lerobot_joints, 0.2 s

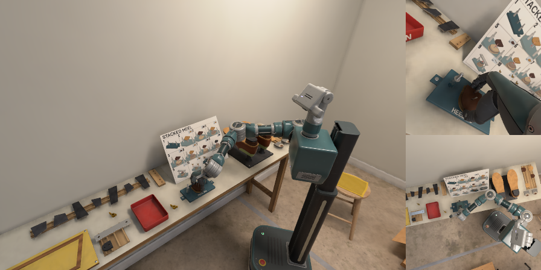R joints 84 -3 -97 75 53 -99 116, 572 123 34, 0 -1 -100, 79 -62 0, 53, tips 15 11 124, 24 79 125, 6 79 125, -10 43 56, -22 42 51. Torso joints 635. Base. Camera 340 989 937, 20 -82 -53, -97 -24 1
{"j1.pos": 83.8, "j2.pos": -2.8, "j3.pos": -97.1, "j4.pos": 75.3, "j5.pos": 52.6, "j6.pos": -99.4, "j7.pos": 116.2, "grip.pos": 55, "thumb_x.pos": 15.3, "thumb_y.pos": 10.8, "thumb_z.pos": 124.4, "index_x.pos": 23.7, "index_y.pos": 78.7, "index_z.pos": 125.0, "middle_x.pos": 5.8, "middle_y.pos": 78.5, "middle_z.pos": 125.2, "ring_x.pos": -10.3, "ring_y.pos": 42.8, "ring_z.pos": 55.9, "little_x.pos": -22.1, "little_y.pos": 42.1, "little_z.pos": 50.6, "t1.pos": 635.4, "forward.pos": 0.0, "left.pos": 0.0, "turn_left.pos": 0.0}

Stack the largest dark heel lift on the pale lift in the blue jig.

{"j1.pos": 83.8, "j2.pos": -2.7, "j3.pos": -97.0, "j4.pos": 75.3, "j5.pos": 52.7, "j6.pos": -99.4, "j7.pos": 116.2, "grip.pos": 40, "thumb_x.pos": 15.3, "thumb_y.pos": 13.3, "thumb_z.pos": 124.4, "index_x.pos": 23.7, "index_y.pos": 76.2, "index_z.pos": 125.0, "middle_x.pos": 5.8, "middle_y.pos": 76.5, "middle_z.pos": 125.2, "ring_x.pos": -10.6, "ring_y.pos": 42.3, "ring_z.pos": 55.8, "little_x.pos": -21.4, "little_y.pos": 41.2, "little_z.pos": 51.0, "t1.pos": 635.4, "forward.pos": 0.1, "left.pos": 0.0, "turn_left.pos": 0.0}
